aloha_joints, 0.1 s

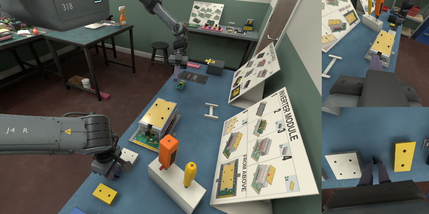R joints 43 56 -85 105 -61 -33 -55, 321 -282 12, 0 0 -100, 8 -100 0, 19. L joints 0 67 -30 113 -37 17 33, 375 200 176, 22 -84 -50, -97 -26 0, 0. Torso joints 515. Base. Camera 579 -473 584, -29 70 -65, 91 41 4
[-0.006, 1.162, -0.519, 1.967, -0.647, 0.304, 0.574, 0.00, 0.748, 0.972, -1.482, 1.837, -1.058, -0.574, -0.965, 0.21, 0.515, 0.000, 0.000, 0.000]

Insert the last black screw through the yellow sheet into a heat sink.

[-0.006, 1.162, -0.519, 1.967, -0.646, 0.304, 0.574, 0.00, 0.747, 0.970, -1.483, 1.834, -1.055, -0.574, -0.967, 0.17, 0.515, 0.000, 0.000, 0.000]
